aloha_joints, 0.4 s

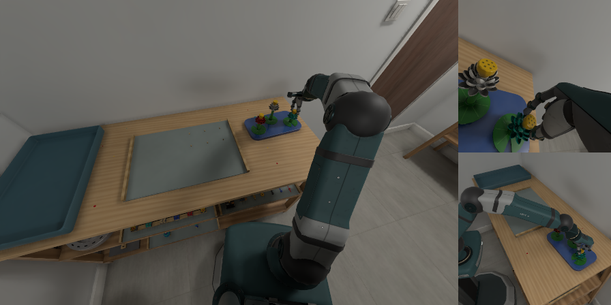R joints 10 33 81 29 0, 720 -101 102, 0 0 -100, 99 -17 0, 3, tips 0 35 125, 30 60 126, 6 45 70. Torso joints 492. Camera 14 181 615, 60 6 -80, 10 -99 0
[0.175, 0.569, 1.422, 0.503, -0.004, 0.03, 0.000, 0.035, 0.125, 0.030, 0.060, 0.126, 0.006, 0.045, 0.070, 0.492]

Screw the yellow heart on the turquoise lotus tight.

[0.175, 0.569, 1.422, 0.503, -0.004, 0.00, 0.014, 0.044, 0.123, 0.023, 0.048, 0.122, 0.006, 0.045, 0.069, 0.492]
